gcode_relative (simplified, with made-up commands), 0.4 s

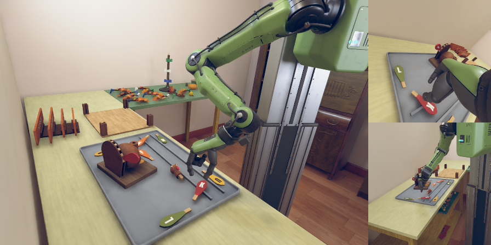R 156 -443 99, 8 -10 -99, -34 -94 6, 17, tips 15 24 125, 15 69 126, 6 43 74, -10 40 66. Base. Camera 698 -593 495, -91 16 -37, 14 99 6

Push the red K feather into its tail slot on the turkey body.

G91 G1 X-8.5 Y1.6 Z-34.3 A1.4 B-1.7 C-7.8 S16.8
